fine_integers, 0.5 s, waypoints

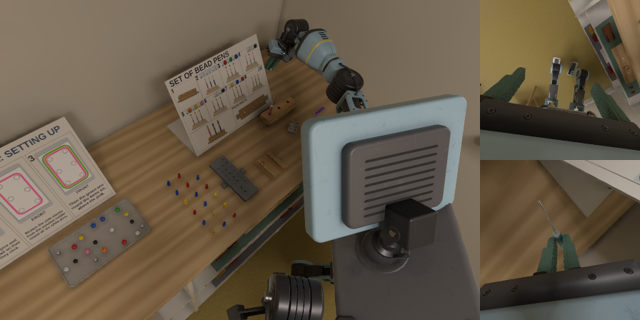R 361 -851 876, 34 -5 -94, 90 29 31, 11. L 339 135 1044, 0 0 -100, 0 -100 0, 110. Base. Camera 455 220 1741, -1 -55 -83, -99 -10 8
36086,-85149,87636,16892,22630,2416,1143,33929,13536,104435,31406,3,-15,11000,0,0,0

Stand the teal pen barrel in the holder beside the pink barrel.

31656,-78317,90582,22821,20066,7289,37,33952,13537,104428,31404,4,-15,11000,3,0,0
